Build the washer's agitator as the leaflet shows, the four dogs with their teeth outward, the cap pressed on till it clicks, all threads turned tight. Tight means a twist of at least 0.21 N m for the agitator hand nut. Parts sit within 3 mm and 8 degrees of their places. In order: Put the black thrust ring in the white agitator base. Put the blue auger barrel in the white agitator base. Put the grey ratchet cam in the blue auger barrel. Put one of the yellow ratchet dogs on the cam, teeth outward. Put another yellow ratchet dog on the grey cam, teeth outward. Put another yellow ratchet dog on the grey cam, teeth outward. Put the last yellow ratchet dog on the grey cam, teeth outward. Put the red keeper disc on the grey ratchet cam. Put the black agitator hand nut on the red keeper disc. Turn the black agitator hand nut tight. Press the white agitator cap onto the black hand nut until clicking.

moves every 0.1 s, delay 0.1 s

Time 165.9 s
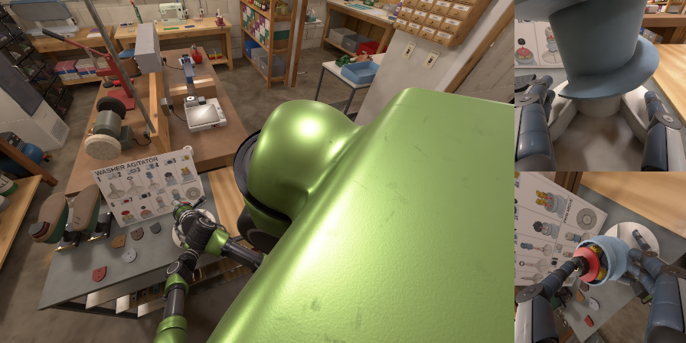C550 R429673346474580554574553457077t500453646i512548647m488548647e535652275 L422714349466528590594510533126t500575646i512426647m488426647e447643230 E434550

R515507487t500508500
R505506483
R494506485t500512500
R489505489t500513500 Lm500504502
Rt500513500
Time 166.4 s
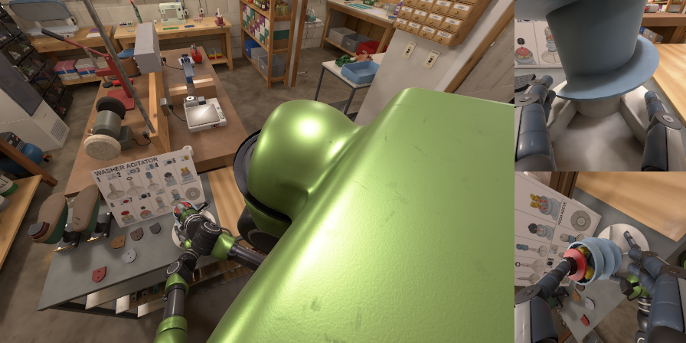C550 R433673342475580554574552457083t500448645i512548647m488548647e539650274 L422714349465528589594510533126t500575646i512426647m488427647e447643230 E434550

R494506496t500512500 Lt500499500
hold
Rt500511501
hold
Rt500511501
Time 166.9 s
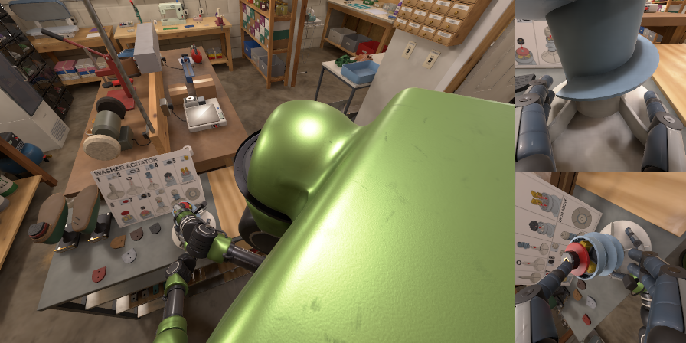C550 R431673340475580555573552456080t500451645i512548647m488548647e538651276 L421714349466528589594510533126t500574646i512426647m488426646e446643230 E434550

R494507501
R490507505
R488507511 Lm500506503
R491508516 Lt500501500
R500509518t500506501
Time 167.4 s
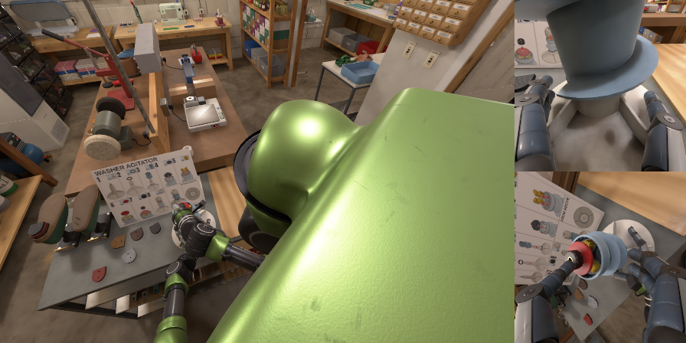C550 R429673342475580555573553456076t500454645i512548647m488548647e535651276 L421714349466528590594510533126t500574646i512426647m488426647e446643230 E434550

R510510516
R517509509t500504501
R520509500t500505501
R517508490t500506501
R510507483t500508500 Lt500498501m500505502
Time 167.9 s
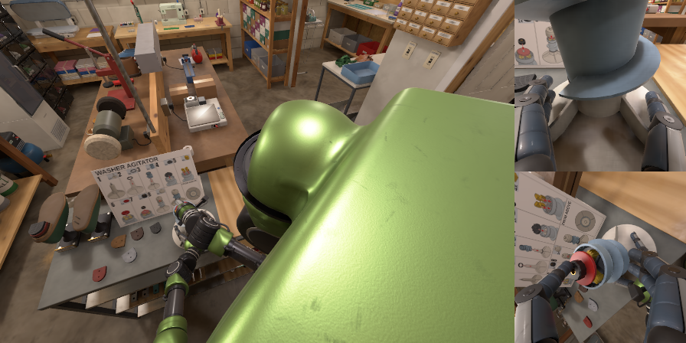C550 R432673346474580554574552457081t500450646i512548647m488548647e537651273 L422714349465528590594510533126t500576645i512426647m488426647e447643230 E434550

R500506482t500511500
R490505485t500513500 Lm500506502
R483505493t500513500 Lt500498501m500506502
R480506501t500513500 Lt500498501
R484506511t500512500
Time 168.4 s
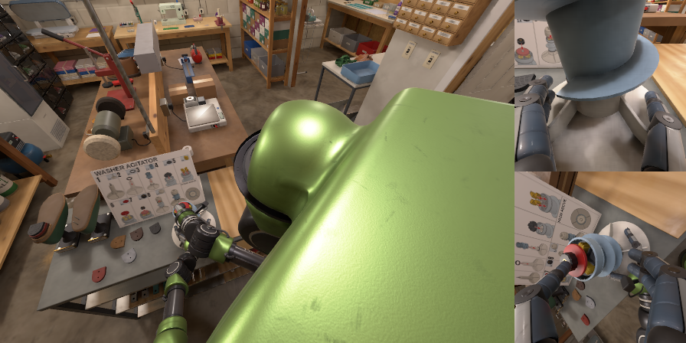C550 R431673340475580554573552456081t500449645i512548647m488548647e538651275 L421714349466528589594510533126t500575645i512426647m488426647e446643230 E434550

R491507517
R502508519
R511509517t500506501
R519509509t500505501
R522508500 Lm500504502
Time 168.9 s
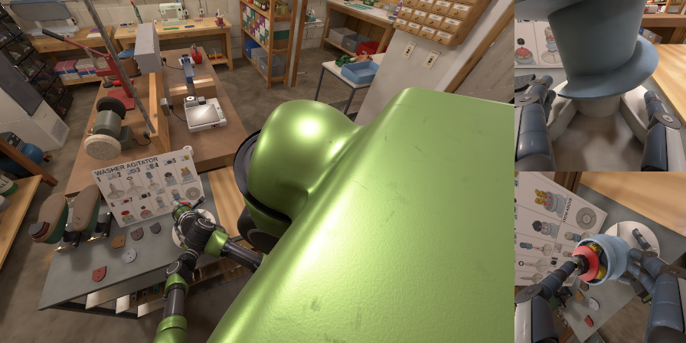C550 R429673346474580554573553457076t500454645i512548647m488548647e534652275 L422714349466528590594509533126t500575646i512426647m488427647e447643231 E434550

R518508490t500506501
R510506483 Lt500499500m500503501
R499506481t500511501 Lm500504502
R489506484
R483506492t500513501
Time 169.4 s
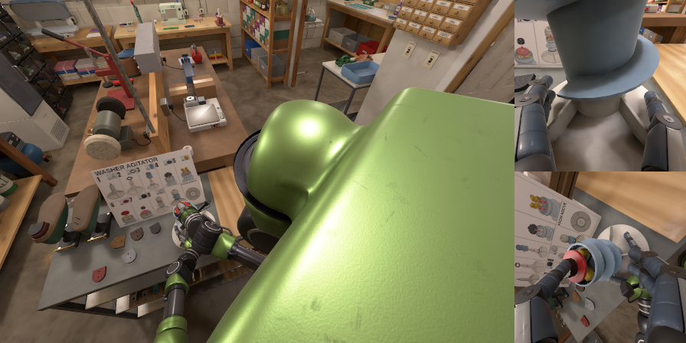C550 R433674342475580554574552457083t500447645i512548647m488548647e540650273 L422714349466528590594510533126t500575645i512426647m488426646e447643230 E434550

R480506501t500513501
R484506511
R491507518t500510500
R502509519
R512509517 Lm500505502
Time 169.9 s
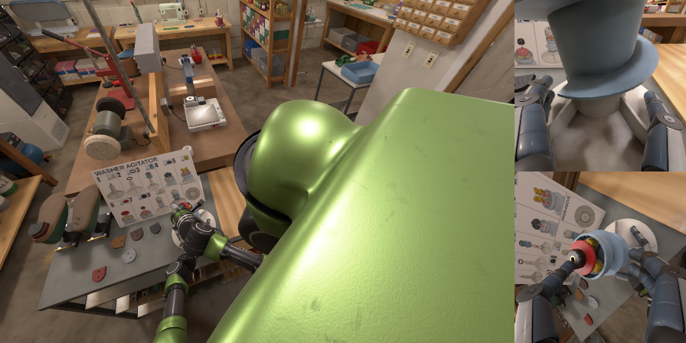C550 R427673343475580555573553457076t500454646i512548647m488548647e534652276 L421714349466528590594510533126t500574646i512426647m488426647e446643230 E434550

R519509509t500505501 Lt500501500
R522508500t500505501
R518508490
R510507484
R499506482 Lt500498501
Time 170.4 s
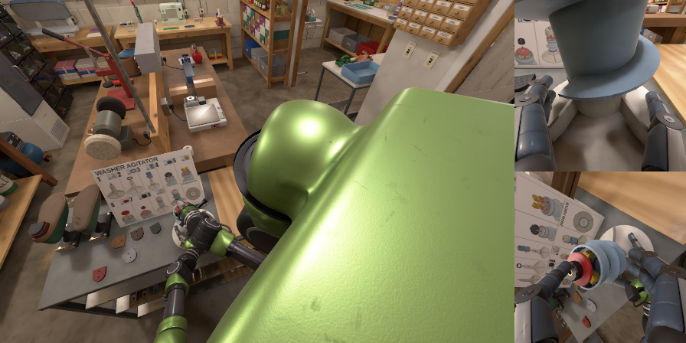C550 R433674345475580554574552457082t500448646i512548647m488548647e538650272 L422714349466528590594509533126t500577645i512426647m488427647e447643230 E434550

R489506484t500513500 Lm500504502
R483506492 Lt500498501
R480506501t500513500 Lt500498501
R485506511t500512500
R491507517 Lt500498501
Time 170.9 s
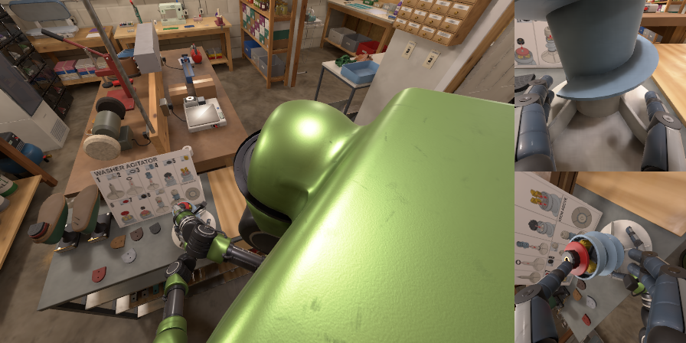C550 R429673341475580555573553456079t500451645i512548647m488548647e537651276 L421714349466528590594510533126t500575645i512426647m488425646e446643230 E434550

R502509519 Lm500506502
R511509517t500505501 Lm500506502
R519508509
R522508500t500505502
R518507490
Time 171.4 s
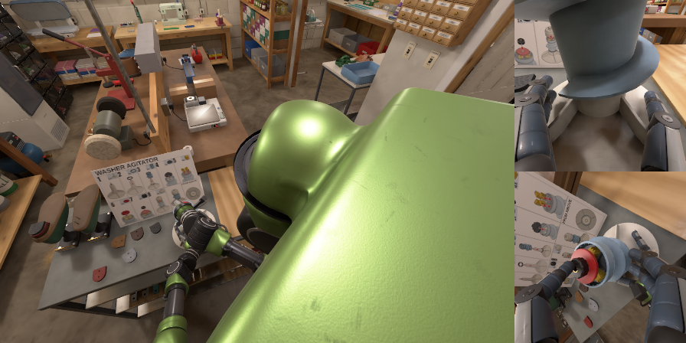C550 R431674346474580554574552457080t500451645i512548647m488548647e537651273 L422714349466528590594509533126t500575646i512426647m488428647e447643230 E434550

R510506484 Lt500499500m500503501
R499506483
R490506486t500514500 Lm500503502
R489506491t500514500 Lm500502502
Rt500514500
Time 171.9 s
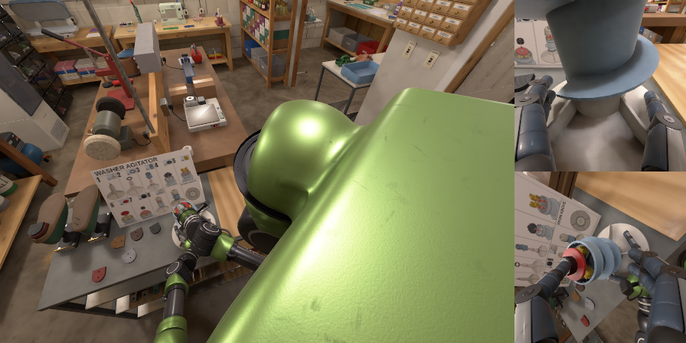C550 R432674341475580555573552457083t500448646i512548647m488548647e539650274 L421714349466528590594510533126t500574646i512426647m488426646e446643230 E434550

hold
Rt500512500 Lm500506503
Lm500507503
Lm500508503
R499501498t500503500i500492500m500492500
R498490498497499496500t500501500i500489500m500488500 Lt500501500m500508503
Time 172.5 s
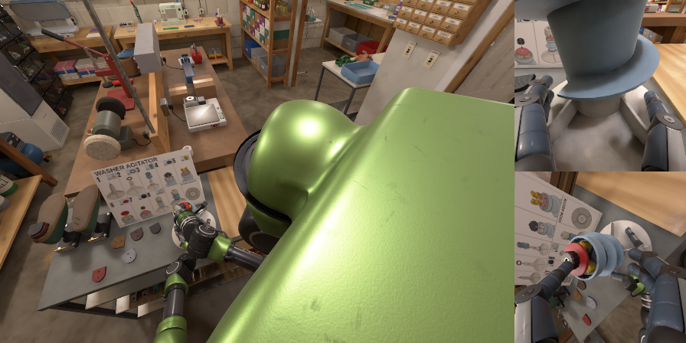C550 R431673341475580555573553456079t500451645i512547647m488547647e538651275 L421714349466528590594510533126t500574646i512426647m488425646e446643230 E434550

R495481503492502494500t500501500i500489500m500488500
R489476510485505491500t500500501i500488500m500488500
R484477516477508489500t500504500i500498500m500499500 Lt500499501
R480481518471510489500t500515499i500492499m500493499 Lt500498501
R480484519469511490500t500507500m500495500 Lm500505502
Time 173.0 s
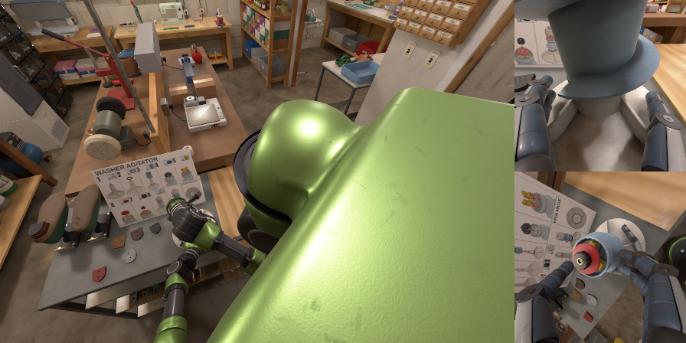C550 R428667343486590541574537444063t500454646i512534647m488534647e526654278 L422714349466528590594509533126t500577645i512426647m488427647e447643230 E434550

R481486519470512491500t500510500i500495500 Lt500497501
R485490517473512493500t500505500i500497500m500497500 Lt500497501
R489498513478511495500t500517496i500489497m500489497 Lm500504502
R493508509485508497500t500505500i500499500m500499500
R497516505492504499500t500502500i500499500m500499500 Lt500498501
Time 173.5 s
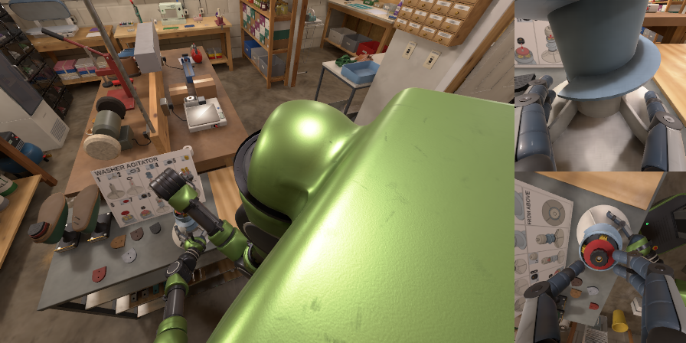C550 R422664349499600505565504424034t500472644i512523645m488523645e496655293 L422714349466529589594509533126t500575645i512426647m488426647e447643229 E434550

R499516502t500498502i500505502m500505502
R500511500m500503501
hold
R500502500
hold
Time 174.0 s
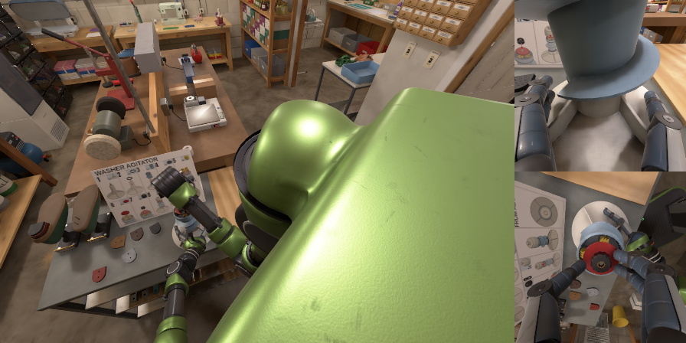C550 R421668350500600500564500423039t500471646i512527647m488527647e495654294 L422714349466529589594509533126t500575646i512426647m488426647e447643229 E434550

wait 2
Lt500499501
Rt500505500i500494500m500495500
R500500500500501500500
Rt500505500i500494500m500495500
Rt500505500i500494500m500495500 Lt500497501
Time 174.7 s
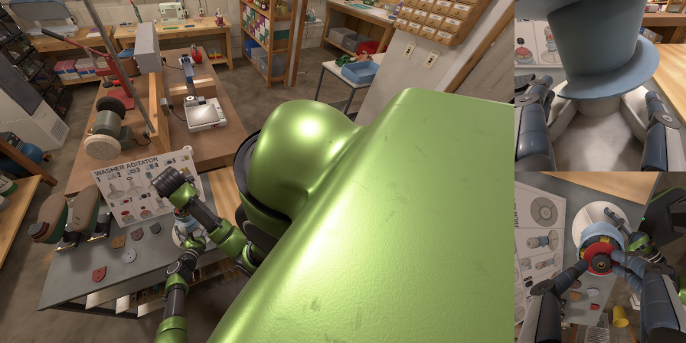C550 R421669350500600500563500423031t500475646i512523647m488524647e495654294 L422714349466529589594509533126t500576645i512426647m488426646e447643229 E434550

Rt500505500i500494500m500495500
R500500500500501500500t500505500i500499500m500499500 Lt500497501
R500501500t500506498i500494498m500495498
Rt500516493i500486494m500486495
R500502500500504500500t500526487i500477490m500478491
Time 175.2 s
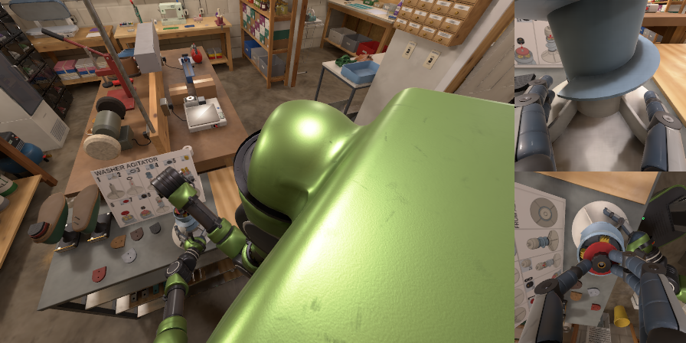C550 R421669350500600500562500422024t500479646i512520647m488521647e495654294 L422714349466529589594509533126t500575646i512426647m488426646e447643229 E434550

R500502500500511500500t500528486i500476490m500476491 Lm500506502
R500501500500518500500t500526487m500477491
R500501499500522500500
R500501499500523500500 Lt500499500
R500501499500523500500
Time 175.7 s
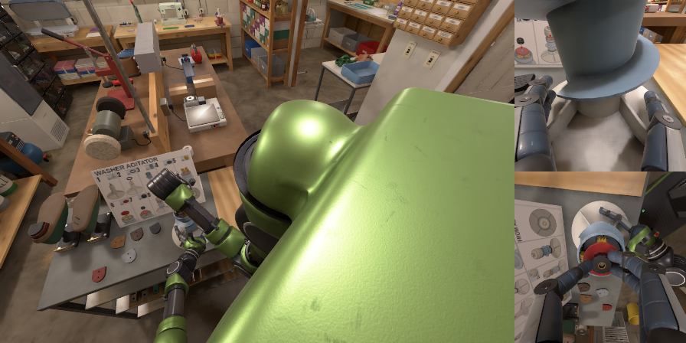C550 R421669350500600500547500412021t500481644i512519646m488520646e494654295 L422714349466529589594509533126t500574646i512426647m488427647e447643229 E434550

R500501499500523500500
R500501500500524500500 Lm500504502
R500501500500524500500
R500501499500524500500
R500501499501521500500 Lt500501500m500504502
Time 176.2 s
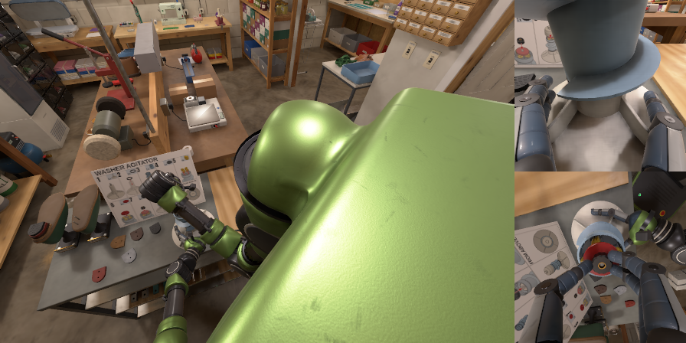C550 R421669350500600499516499401021t500481644i512519646m488520646e491654295 L422714349466529589594509533126t500574646i512426647m488426647e447643229 E434550

R500501499501517500500
R500501499500513500500
R499501500500510500500 Lm500505503
R499501500500509500500 Lt500499501
R499501500500509500500
